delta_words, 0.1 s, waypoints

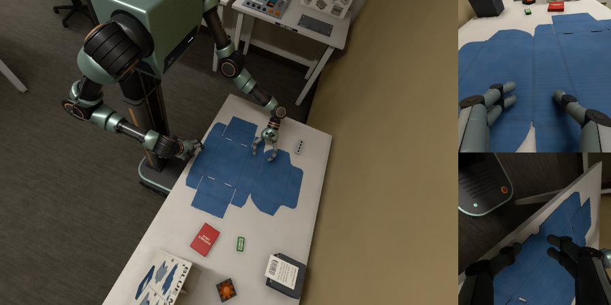R -33 912 515, 48 78 40, 60 -62 50, 39, tips 0 -29 145, 12 28 146, -12 28 146. L 302 931 525, -23 64 -73, -92 10 38, 61, tips 0 40 145, 12 -38 146, -12 -37 146. Base. Camera 1753, 12 86 49, 99 -14 0

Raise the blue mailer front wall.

R right 14 down 10 near 6 tipaway 0 close 1t500501500i500500500m500500500 L left 3 down 20 near 2 ccw 1 tipright 2 close 15t500494501i500499500m500500500 B500500500
